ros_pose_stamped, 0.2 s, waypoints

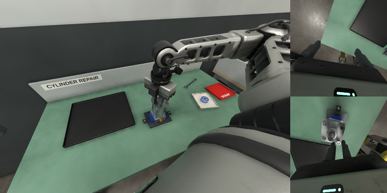R 312 -239 161, 0 0 -100, -97 -23 0, 20. L 395 257 253, 0 0 -100, 0 -100 0, 110. Base. Head -33 45. Camera 108 -44 479, 59 -39 -71, -54 -84 0
right_pose: {position: {x: 0.3120, y: -0.2394, z: 0.1606}, orientation: {x: 0.786, y: -0.619, z: 0.000, w: 0.000}}
right_gripper: {position: 0.0199}
left_pose: {position: {x: 0.3949, y: 0.2568, z: 0.2529}, orientation: {x: -1.000, y: 0.000, z: 0.000, w: 0.000}}
left_gripper: {position: 0.1100}
base: {forward: 0.0000, left: 0.0000, turn_left: 0.000}
head: {pan: -0.575, tilt: 0.784}

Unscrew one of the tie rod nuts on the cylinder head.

right_pose: {position: {x: 0.3148, y: -0.2389, z: 0.1606}, orientation: {x: 0.613, y: -0.790, z: 0.000, w: 0.000}}
left_pose: {position: {x: 0.3949, y: 0.2568, z: 0.2528}, orientation: {x: -1.000, y: 0.000, z: 0.000, w: 0.000}}
head: {pan: -0.573, tilt: 0.784}
